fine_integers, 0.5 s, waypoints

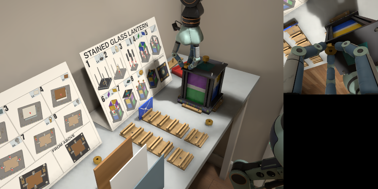R 389 -10 960, 0 0 -100, -90 -44 0, 21, tips 0 -19 146, 16 9 147, -16 9 146. Base. Camera 158 774 1396, 39 -71 -58, -89 -46 -3
38850,-967,95961,26645,-16620,41,2071,0,-1857,14635,1563,921,14653,-1576,942,14643,0,0,0

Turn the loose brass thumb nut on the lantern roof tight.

38892,-963,96056,29316,-11282,36,3195,0,-2436,14686,2057,1172,14701,-2066,1244,14696,2,10,0
